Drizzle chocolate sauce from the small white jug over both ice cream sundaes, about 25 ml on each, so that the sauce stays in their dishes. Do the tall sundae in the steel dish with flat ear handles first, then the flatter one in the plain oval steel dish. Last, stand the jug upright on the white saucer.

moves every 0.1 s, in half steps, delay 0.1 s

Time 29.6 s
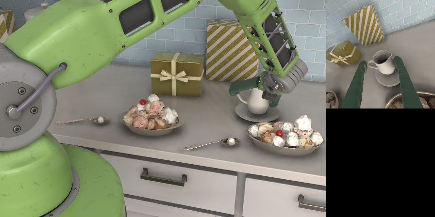C528 R570640535497559581595526484115e519520430

R500512500
R500506500
R500502500
R499500498
hold
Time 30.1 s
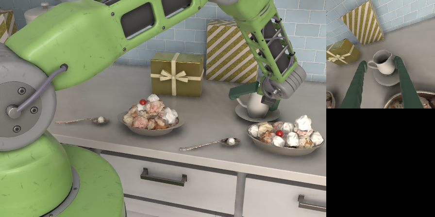C528 R570643536498559581595526484115e519523431

hold
hold
hold
R500500500500500500525
hold
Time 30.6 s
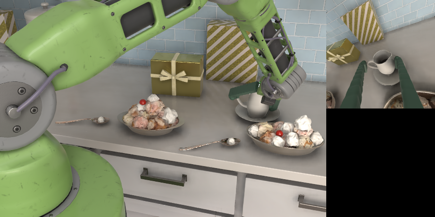C528 R570643535498559581595526484115e519522431

hold
hold
hold
hold
hold
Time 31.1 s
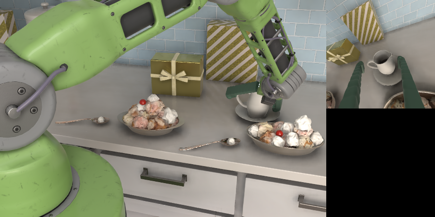C528 R570643535498559581595526484140e520523431

R500492489
R501480472
R501464455
R501452442
R502444440
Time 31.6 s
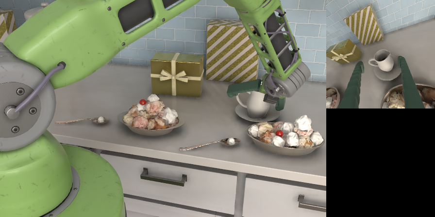C528 R570637528498559581595526483140e520517427

R501440442
R500444453
R502450463
R501460474
R500472483
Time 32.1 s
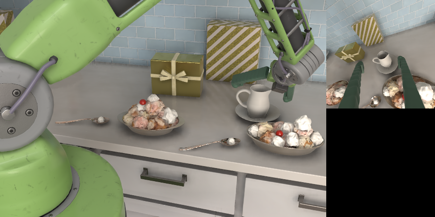C528 R570622515498558581595526483140e517501417

R499486492
hold
hold
hold
R500500500
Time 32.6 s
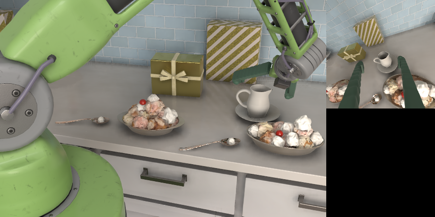C528 R570619513498559581595526484140e517498415

hold
hold
hold
hold
hold
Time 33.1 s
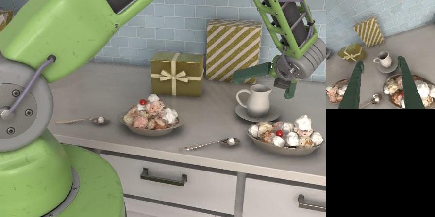C528 R570619513498559581595526484140e517498415

hold
hold
hold
hold
hold
